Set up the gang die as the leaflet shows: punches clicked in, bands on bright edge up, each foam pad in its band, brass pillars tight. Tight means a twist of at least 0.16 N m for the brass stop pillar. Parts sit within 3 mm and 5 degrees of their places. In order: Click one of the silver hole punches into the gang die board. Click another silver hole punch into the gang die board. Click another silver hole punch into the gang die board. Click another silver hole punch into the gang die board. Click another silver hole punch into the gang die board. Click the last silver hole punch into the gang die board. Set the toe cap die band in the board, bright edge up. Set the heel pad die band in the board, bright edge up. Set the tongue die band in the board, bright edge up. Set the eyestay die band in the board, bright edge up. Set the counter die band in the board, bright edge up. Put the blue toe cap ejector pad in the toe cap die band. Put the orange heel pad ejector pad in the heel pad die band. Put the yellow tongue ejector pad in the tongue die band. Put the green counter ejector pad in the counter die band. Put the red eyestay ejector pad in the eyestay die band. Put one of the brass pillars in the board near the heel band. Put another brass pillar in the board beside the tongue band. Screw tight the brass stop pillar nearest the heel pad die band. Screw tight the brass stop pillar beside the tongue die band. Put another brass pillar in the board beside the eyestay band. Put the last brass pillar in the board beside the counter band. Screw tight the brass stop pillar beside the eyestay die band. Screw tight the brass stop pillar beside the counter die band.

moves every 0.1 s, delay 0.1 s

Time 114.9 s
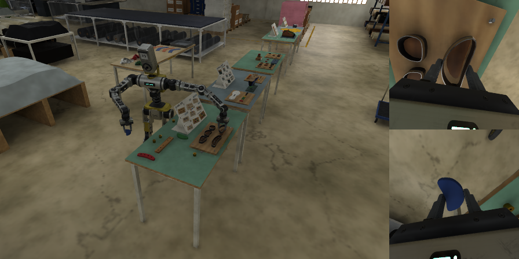C533 R351806713500600500589500545045e313738773 L569815741499600500590501456057e519734785

L503517501
L502513500
L501508500
L500505500500500500514
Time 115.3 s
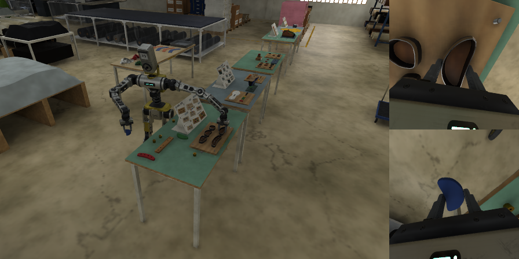C533 R351806713500600500589500545045e313738773 L570821741499600500590501456057e517738780

L500502500500500500508
R497498501500499500500 L499500500
R484491505500493500500 L500491500
R468482510500486500500 L500482500
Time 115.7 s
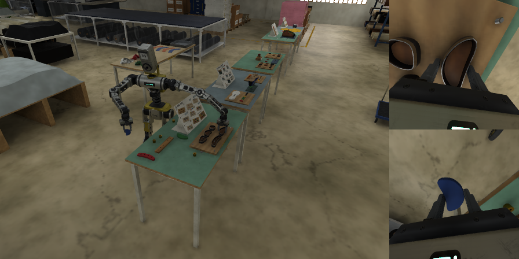C533 R348805714500600500587500549045e311737774 L570821741499600500590501456065e517737781

R454475514500481500500 L500474501
R448472516500478500500 L496471500500502500500
R452473515501479500500 L483476499500512500500
R458476514501481500500 L469482498500522500500
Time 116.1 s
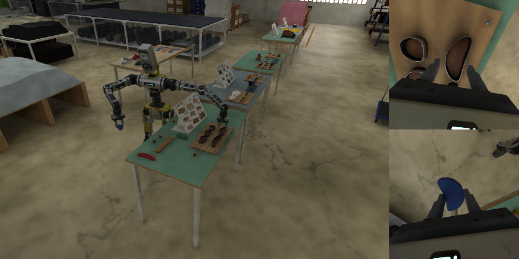C533 R327793720500600500568500573045e295731784 L567809741499600501586501449065e521731791

R458477513501482500500 L460484496500529500497e508493535
R452474515500480500500 L449480495500537500507e505497533
R446470516500477500500 L440477494500543500500
R444470517500476500500 L437476495500543500500
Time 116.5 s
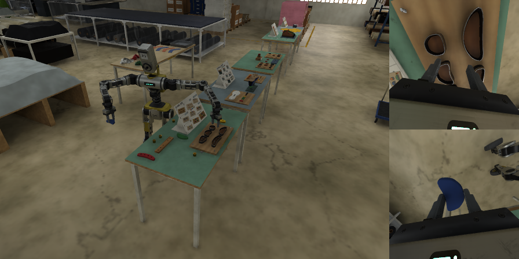C533 R307782727500600500543500590045e284726795 L546801739501600500549500413062e523728805

R448472516500477500500 L437476495501542501500
R458477513500481501500 L437476493501542501500
R470483509501487501500 L436477492501541501500e500503495
R485492505501493501500 L436477492501540501500
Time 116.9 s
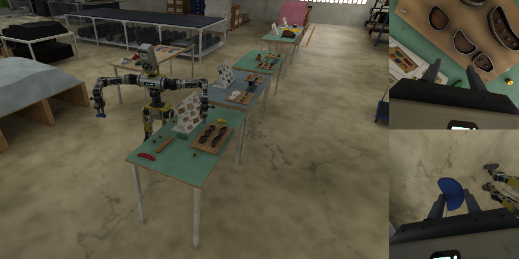C533 R288772732500600500516500599045e279723803 L519790736501600500488500401062e523726808

R496498501 L436476492501539501500
R500500500500500500500 L436477492501538501500
L436477493501538501500
L436477495501538501500
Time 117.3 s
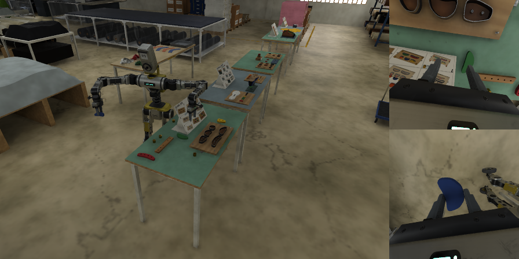C533 R287771733500600500514500599045e278723804 L491779733501600500435501424062e522728798

L436478497501537501500
L436479501501536501500
L436480505500535501500
L436482509500533501500e478501454
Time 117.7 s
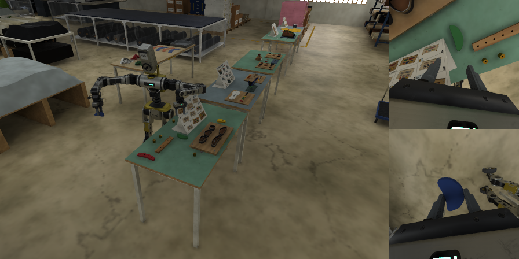C533 R287771733500600500514500599045e278723804 L460769733501600499403500475062e517730779

L437484514500531500500e472497454
L438485520500530500500e469495455
L440486525501527500500e463494455
L441488530501524501500e459492458
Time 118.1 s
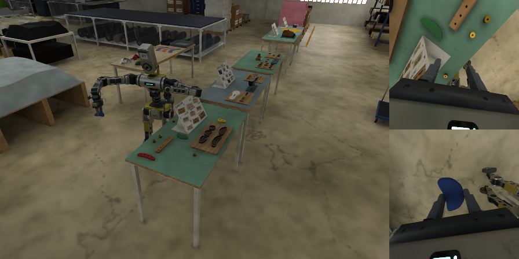C533 R287771733500600500514500599045e278723804 L436763741501600500401501514062e503728758

L442489534500520501500e453486461
L445490537500517501500e448480466
L449491537501514501500e447479472
L459494531501509500500
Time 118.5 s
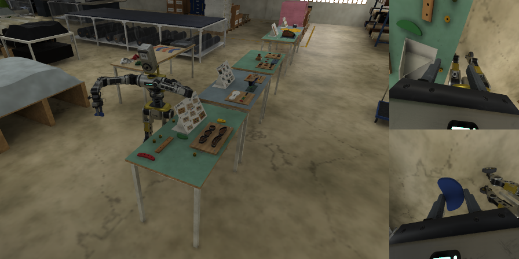C533 R287771733500600500514500599045e278723804 L413758756501600499409501541062e481720743

L470496522501505500500
L485498511501502501500
L496499503
hold
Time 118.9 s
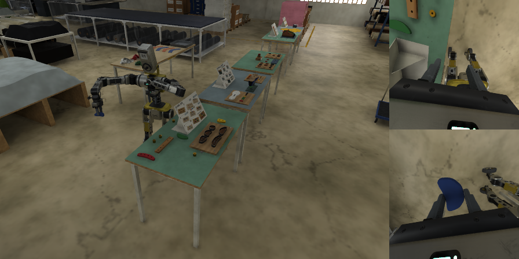C533 R287771733500600500514500599045e278723804 L405757762501600500411501545062e471717740

hold
B499500501
B498500507
B496500516
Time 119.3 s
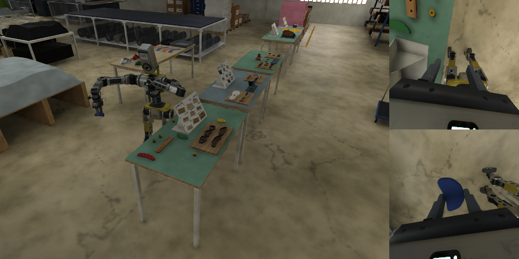C533 R288771732500600500514500599045e279723803 L405757763501600500410501544062e472718741

B493500527
R501500499 B490500537
B487499546
B485499555
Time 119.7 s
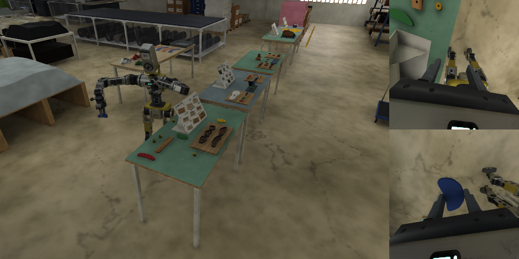C533 R301771725500600500503500600045e284723794 L414757768500600500406500534062e483718753

R501499500 B483499562
L501500500 B482499568
B481499572
R500500500 B480499576
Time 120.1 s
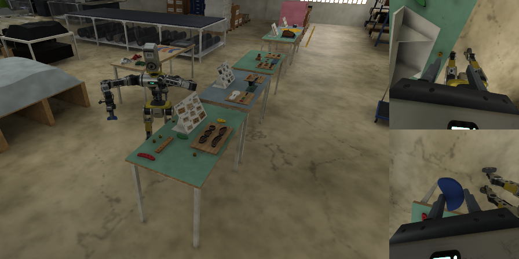C533 R328771715500600500483500598045e297723780 L430757780500600500401500515062e500718779

L500500501 B479498579
B478498580
B478498579
B479499577
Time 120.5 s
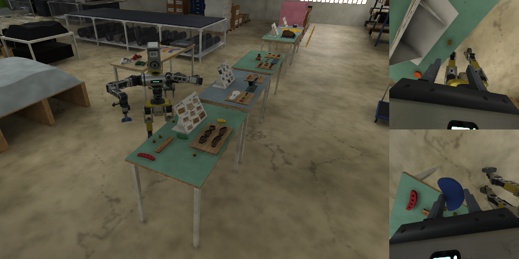C533 R361771710500600500460500592045e315723766 L444757798500600500400500491062e513718814

B481499574
B482499569
B483499563
R499500500 B485499557
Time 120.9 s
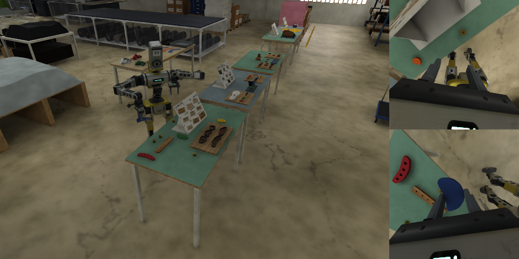C533 R390771713500600500441500581045e334723758 L453757817500600500405500470062e517718847

B487499549
L500500499 B489499540
R499500499 B492500530
L499500499 B495500520
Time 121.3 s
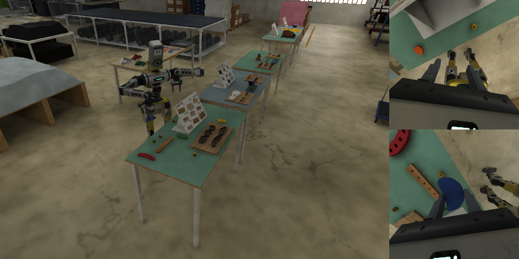C533 R407771718500600500431500573045e345723755 L456757829500600500409500458062e515718866

R499500500 B498500509
B500500505
R499500499 B501500509
R500500500 B502500517
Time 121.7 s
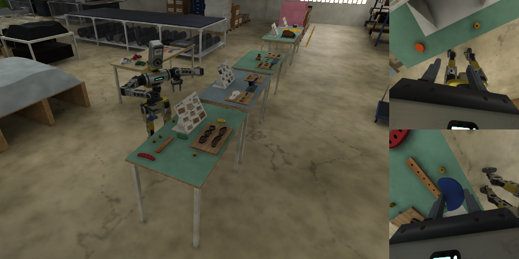C533 R410771718500600500430500571045e348723754 L457757830500600500411501455062e515718870

B503500526
R501500500 B504500535
B505501543
B506501549
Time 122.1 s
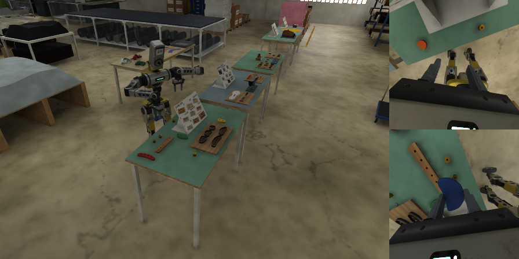C533 R427771719500600500423500563045e361723749 L462757835500600500415501447062e516718881

R501500501 B507500556
B508500562
R501500500 L500500500 B508500567
B509501572
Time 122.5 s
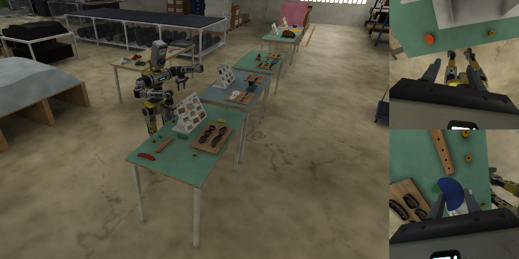C533 R461771727500600500411500546045e387723742 L470757848500600500429500430062e514718900

B509501576
L500500501 B510501579
R500500500 B510501580
B510501581
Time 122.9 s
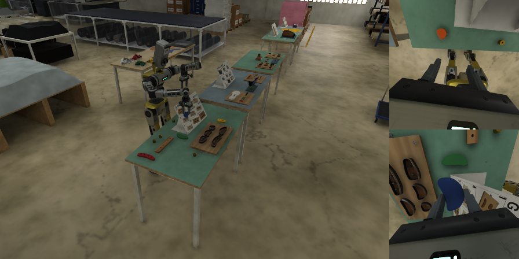C533 R492771742500600500403500526045e420723742 L476757862500600500445500417062e507718925

B510500582
B510500582
B510501580
B510501577
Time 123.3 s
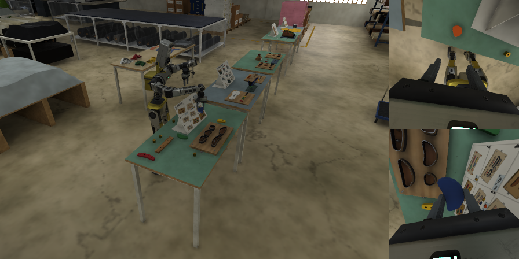C533 R524771766500600500400500502045e454723749 L479757879500600500467500406062e493718948

B509501574
B509500570
B508500565
B507500560
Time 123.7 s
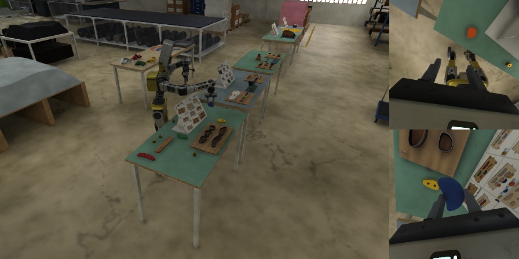C533 R548771797500600500402500478045e482723762 L477757896500600500490500400062e477718965

B506501553
L500500500 B506501546
R499500499 B505500539
B504500532
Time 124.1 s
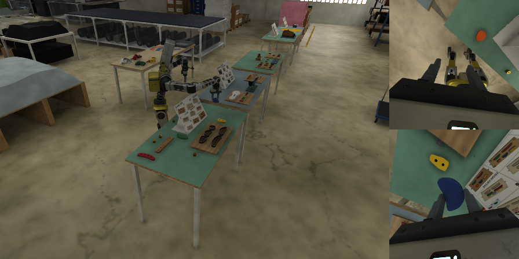C533 R557771815500600500406500466045e498723774 L475757905500600500503500400062e464718974

B503500523
B502500514
R500500499 L500500499 B501500506
R500500498
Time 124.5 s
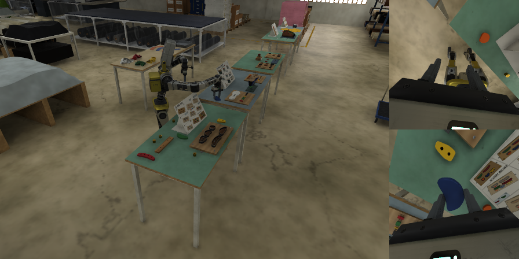C533 R560771822500600500408500462045e503723778 L474757908500600500507500400062e459718976

hold
hold
hold
R495507483500505500500 L505515490
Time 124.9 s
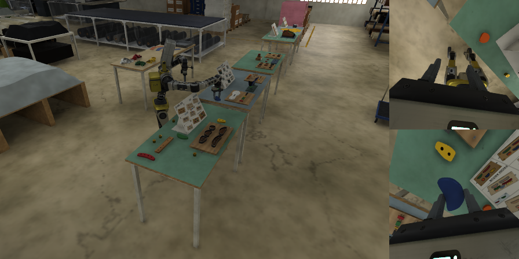C533 R560771822500600500408500462045e503723778 L474757908500600500507500400062e460718976

R490514464500510500500 L511531478
R486520450500513500500 L515543469
R484523444500514500500 L517549465500501500500
R483524442500515501500 L517552464
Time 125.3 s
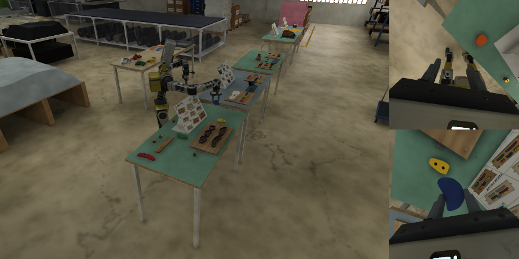C533 R554779802500600500402500479045e493727764 L480775896499600501507501400062e470726966

R483524441500516501500 L517552464
R483523441500516500500 L518552464
R483523441500516500500 L518552464
R483523442500516500500 L518551464499501499500
